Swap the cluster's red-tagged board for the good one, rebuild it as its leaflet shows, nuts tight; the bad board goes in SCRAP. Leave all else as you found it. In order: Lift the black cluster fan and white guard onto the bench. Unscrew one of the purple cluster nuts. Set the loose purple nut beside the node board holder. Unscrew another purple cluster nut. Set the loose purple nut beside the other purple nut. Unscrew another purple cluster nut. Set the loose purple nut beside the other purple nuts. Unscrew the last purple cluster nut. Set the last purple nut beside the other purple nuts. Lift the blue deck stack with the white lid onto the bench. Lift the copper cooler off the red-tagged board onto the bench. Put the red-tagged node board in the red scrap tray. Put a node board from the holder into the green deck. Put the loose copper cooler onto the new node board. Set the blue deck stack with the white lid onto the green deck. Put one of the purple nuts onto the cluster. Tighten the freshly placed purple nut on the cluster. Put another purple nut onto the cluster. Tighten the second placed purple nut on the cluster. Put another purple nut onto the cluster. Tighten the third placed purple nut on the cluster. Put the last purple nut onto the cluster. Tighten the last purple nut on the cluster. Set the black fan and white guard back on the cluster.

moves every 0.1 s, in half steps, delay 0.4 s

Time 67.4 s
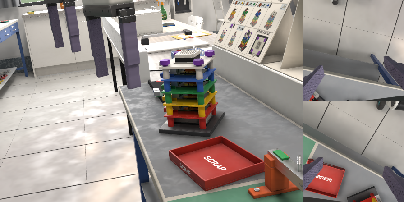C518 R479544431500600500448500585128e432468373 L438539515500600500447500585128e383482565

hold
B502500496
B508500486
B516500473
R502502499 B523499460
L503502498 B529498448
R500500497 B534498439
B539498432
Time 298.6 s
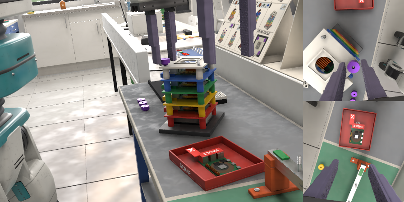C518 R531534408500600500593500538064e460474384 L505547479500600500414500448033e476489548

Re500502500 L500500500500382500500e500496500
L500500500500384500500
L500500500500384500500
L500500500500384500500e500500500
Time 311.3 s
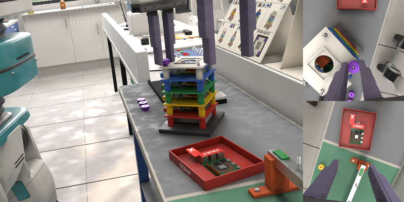C518 R531534408500600500593500538064e460473384 L505548479500600500414500450024e476489548

hold
hold
hold
L500498500500500500515
L500498500500500500510
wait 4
L498500501500482500500
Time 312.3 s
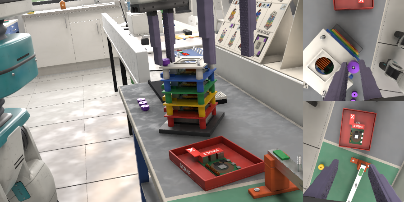C518 R531534408500600500593500538064e460473384 L505548479500600500412500452024e476489548

L498500501500436500500
L500500500500398500500
L502500499500384500500e500498497
L500500500500384500500
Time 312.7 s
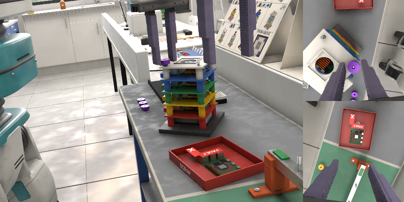C518 R531534408500600500593500538064e460473384 L505548479500600500412500452034e476489548

L500500500500384500500
L500502500500382500500e500500497
L500500500500382500500
L500498500500384500500
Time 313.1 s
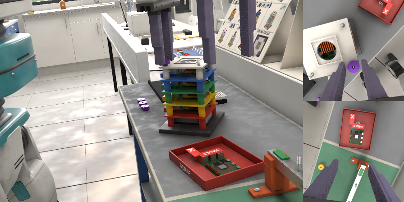C518 R531534408500600500593500538064e460473384 L505548479500600500459500409034e476489547

L500498500500384500500e500496500
L500502500500382500500
L500500500500382500500
L500500500500384500500
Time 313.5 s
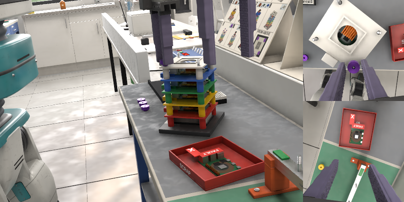C518 R531534408500600500593500538064e460474384 L505548479500600500545500410034e476489547

L500500500500384500500e500496500
L500500500500382500500
L500500500500382500500
L498500501500384500500
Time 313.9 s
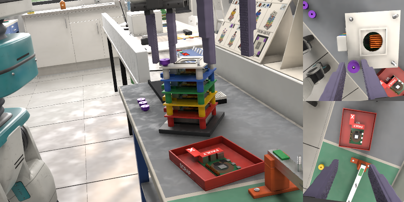C518 R531534408500600500593500538064e460473384 L505548479500600500597500478034e476490548

Re498500501 L500500500500384500500e500496500
Re499508498 L500500500498382501500
L500498500498382501500
L500498500500384500500
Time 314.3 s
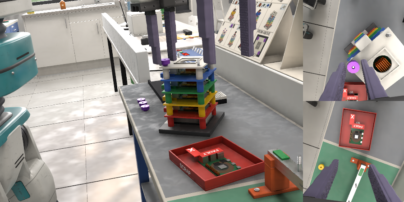C518 R531534408500600500593500538064e460473384 L505548479500600500579500561034e476490548

L500500500500384500500
L500500500500384500500e500500500
L500500500500382500500
L500500500500400500500
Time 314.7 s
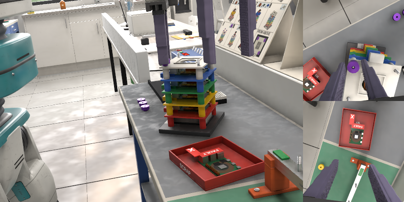C518 R531534408500600500593500538064e460474384 L505547479500600500503500600034e476489548

L500502500500446500500
L500500500
hold
hold
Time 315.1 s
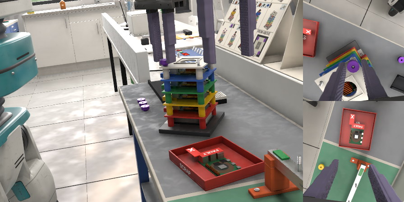C518 R531534408500600500593500538064e460473384 L505547479500600500425500566034e476490547

L500500500500500500487
hold
hold
hold
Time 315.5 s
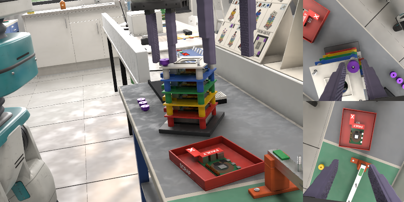C518 R531534408500600500593500538064e460474384 L505548479500600500411500546034e476490547

hold
L500500500500502500496
Re501500502 L500500500500520500500e500492503
L500500500500564500500
L498500501500600500500
L498500501500614500500
